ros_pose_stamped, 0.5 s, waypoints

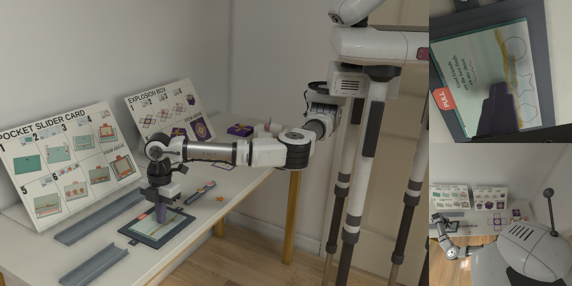R 694 433 828, 1 1 -100, -94 35 0, 0. Base. Camera 356 1326 1451, 19 -91 -38, -98 -21 1
pose: {position: {x: 0.6938, y: 0.4331, z: 0.8279}, orientation: {x: -0.571, y: 0.821, z: 0.001, w: 0.004}}
gripper: {position: 0.0000}
base: {forward: 0.0000, left: 0.0000, turn_left: 0.000}

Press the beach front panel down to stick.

pose: {position: {x: 0.6938, y: 0.4332, z: 0.8210}, orientation: {x: -0.571, y: 0.821, z: 0.001, w: 0.004}}
gripper: {position: 0.0003}
